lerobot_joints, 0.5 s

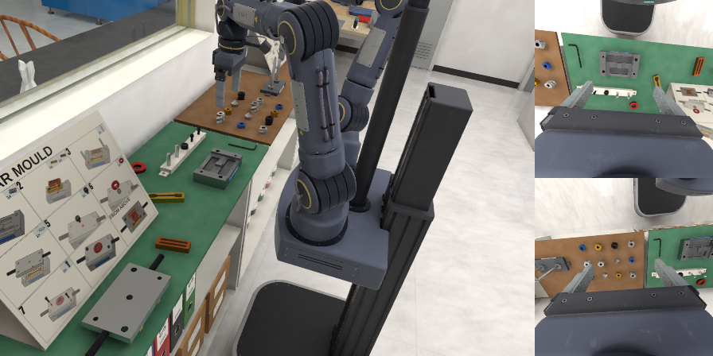R joints 33 -10 17 94 -16 90 -17, 310 -376 308, 0 0 -100, 0 100 0, 110. L joints -45 24 -3 86 -14 83 45, 377 -7 272, 0 0 -100, 0 100 0, 110. Torso joints 509. Base. Camera 45 984 724, 16 -81 -56, -95 -27 13
{"right_j1.pos": 33.2, "right_j2.pos": -10.2, "right_j3.pos": 17.1, "right_j4.pos": 94.0, "right_j5.pos": -16.2, "right_j6.pos": 90.0, "right_j7.pos": -16.9, "right_grip.pos": 100, "left_j1.pos": -45.1, "left_j2.pos": 24.5, "left_j3.pos": -3.0, "left_j4.pos": 86.1, "left_j5.pos": -13.5, "left_j6.pos": 83.5, "left_j7.pos": 45.5, "left_grip.pos": 100, "t1.pos": 509.0, "forward.pos": 0.0, "left.pos": 0.0, "turn_left.pos": 0.0}

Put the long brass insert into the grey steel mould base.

{"right_j1.pos": 27.7, "right_j2.pos": -7.0, "right_j3.pos": 25.2, "right_j4.pos": 101.4, "right_j5.pos": -17.1, "right_j6.pos": 84.4, "right_j7.pos": -4.6, "right_grip.pos": 64, "left_j1.pos": -39.7, "left_j2.pos": 17.2, "left_j3.pos": -5.9, "left_j4.pos": 100.4, "left_j5.pos": -15.4, "left_j6.pos": 74.8, "left_j7.pos": 42.4, "left_grip.pos": 55, "t1.pos": 508.9, "forward.pos": 0.0, "left.pos": -0.2, "turn_left.pos": 0.0}
